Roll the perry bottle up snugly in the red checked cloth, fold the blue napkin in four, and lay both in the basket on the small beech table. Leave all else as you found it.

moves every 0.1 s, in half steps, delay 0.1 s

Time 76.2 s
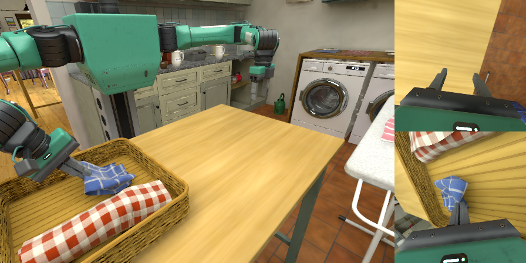C527 R426584349540584537438555443002e316519353 L564566450500600500573500568064e560508543

R477522481509500489500
R486512491
R494502500501500499500
hold
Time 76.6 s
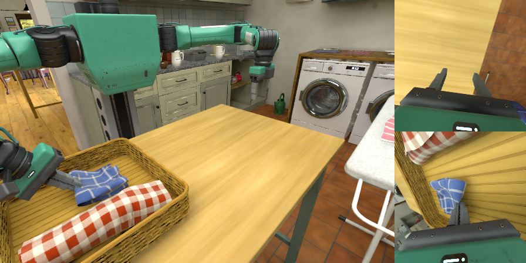C527 R423587346544580541441560446002e314520355 L564566450500600500573500568064e560508543

hold
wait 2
R501498504
hold
hold
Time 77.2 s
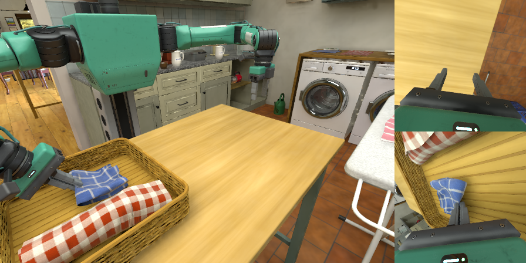C527 R423587346544580541441560446002e314520355 L564566450500600500573500568064e560508543

hold
R497480497491500508540
R496464496484500518540e509480492
R501462501476500527540e523484484
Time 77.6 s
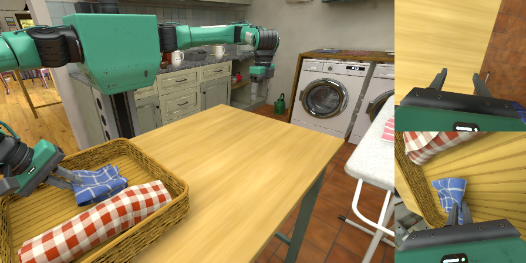C527 R423584345539585536438553442033e315518354 L564566450500600500573500568064e560508543

R512472508469498534532
R522488512464498538500
R528500515464500538500
R528512515469500534500
